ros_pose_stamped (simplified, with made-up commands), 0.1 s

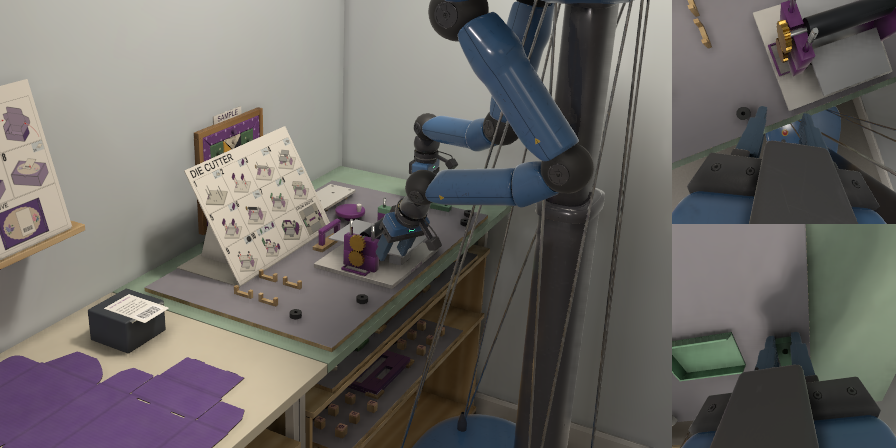R 411 -391 28, -1 -1 -100, 5 -100 1, 21. L 231 158 126, 43 -25 -87, -50 -87 0, 46. Base. Camera -625 1845 1001, 47 -79 -39, -86 -52 1
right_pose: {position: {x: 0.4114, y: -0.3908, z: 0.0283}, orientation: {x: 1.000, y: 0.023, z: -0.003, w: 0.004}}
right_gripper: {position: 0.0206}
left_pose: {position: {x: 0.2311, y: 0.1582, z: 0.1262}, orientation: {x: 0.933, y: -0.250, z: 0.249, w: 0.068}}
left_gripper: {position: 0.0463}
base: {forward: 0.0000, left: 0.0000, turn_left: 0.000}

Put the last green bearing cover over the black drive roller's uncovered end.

right_pose: {position: {x: 0.4102, y: -0.3869, z: 0.0400}, orientation: {x: 1.000, y: 0.024, z: -0.002, w: 0.004}}
right_gripper: {position: 0.0000}
left_pose: {position: {x: 0.2314, y: 0.1579, z: 0.1260}, orientation: {x: 0.933, y: -0.250, z: 0.249, w: 0.068}}
